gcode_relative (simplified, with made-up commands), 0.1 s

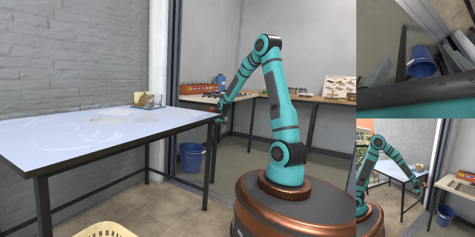R 591 -418 579, 21 -17 -96, 62 79 0, 101. Base. Camera 30 1199 1015, 49 -85 -20, -86 -51 4

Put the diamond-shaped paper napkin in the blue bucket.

G91 G1 X-6.6 Y5.0 Z22.5 A0.3 B0.3 C0.0 S100.7
